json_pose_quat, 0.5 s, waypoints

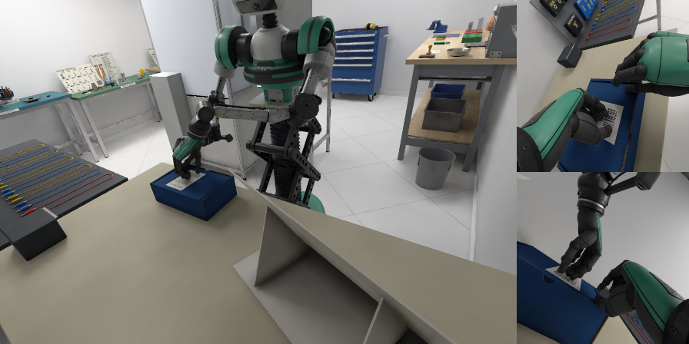R 548 -104 894, 81 4 -58, 58 3 81, 3, tips 15 36 123, 15 65 125, 7 43 74, -10 40 66, -22 39 59. L 575 -22 891, -7 7 -100, -71 70 9, 16, tips 15 -31 124, 21 -63 125, 4 -63 125, -12 -63 121, -27 -65 109. Base. Camera 1079 641 1333, -68 -52 -51, -55 83 -11
{"right": {"position": [0.548, -0.104, 0.894], "rotation": [0.315, 0.611, 0.646, 0.332], "gripper": 0.003, "thumb": [0.015, 0.036, 0.123], "index": [0.015, 0.065, 0.125], "middle": [0.007, 0.043, 0.074], "ring": [-0.010, 0.040, 0.066], "little": [-0.022, 0.039, 0.059]}, "left": {"position": [0.575, -0.022, 0.891], "rotation": [0.017, 0.384, -0.922, -0.044], "gripper": 0.016, "thumb": [0.015, -0.031, 0.124], "index": [0.021, -0.063, 0.125], "middle": [0.004, -0.063, 0.125], "ring": [-0.012, -0.063, 0.121], "little": [-0.027, -0.065, 0.109]}, "base": [0.000, 0.000, 0.000]}

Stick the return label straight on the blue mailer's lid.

{"right": {"position": [0.550, -0.105, 0.881], "rotation": [0.317, 0.611, 0.646, 0.331], "gripper": 0.035, "thumb": [0.015, 0.004, 0.124], "middle": [0.007, 0.043, 0.075], "ring": [-0.010, 0.041, 0.066], "little": [-0.021, 0.039, 0.059]}, "left": {"position": [0.552, -0.022, 0.887], "rotation": [0.022, 0.382, -0.922, -0.050], "gripper": 0.015, "index": [0.021, -0.062, 0.125], "middle": [0.004, -0.063, 0.126], "little": [-0.027, -0.065, 0.110]}}
